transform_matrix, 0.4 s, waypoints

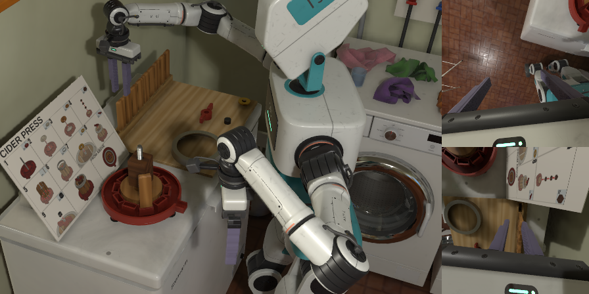R 567 -327 212, 0 0 -100, 87 -49 0, 32. L 270 340 259, 0 0 -100, 0 -100 0, 128. Base. Camera 377 1271 1243, -6 -78 -62, -100 5 5
right matrix: 0.488 0.873 -0.001 0.567 0.873 -0.488 0.004 -0.327 0.002 -0.003 -1.000 0.212; gripper: 0.032
left matrix: 1.000 0.002 0.001 0.270 0.002 -1.000 -0.002 0.340 0.001 0.002 -1.000 0.259; gripper: 0.128
base: 0.000 0.000 0.000

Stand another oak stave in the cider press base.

right matrix: 0.390 0.921 -0.002 0.575 0.921 -0.390 -0.002 -0.360 -0.002 -0.001 -1.000 0.156
left matrix: 1.000 0.002 0.001 0.270 0.002 -1.000 -0.001 0.340 0.001 0.001 -1.000 0.259
